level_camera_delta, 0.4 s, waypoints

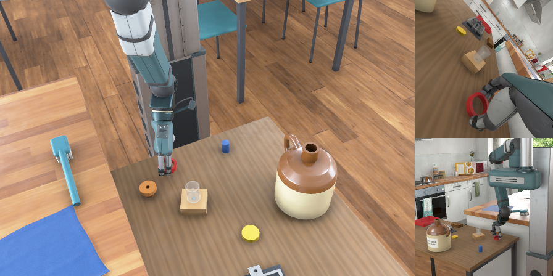R -167 864 792, -10 99 0, -2 0 -100, 48, tips 15 14 124, 24 78 126, 6 77 125. Camera 1681, -4 69 72, 100 5 0

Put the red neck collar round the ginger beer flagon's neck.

R630413461500457500486t501513499i499493499m500494499
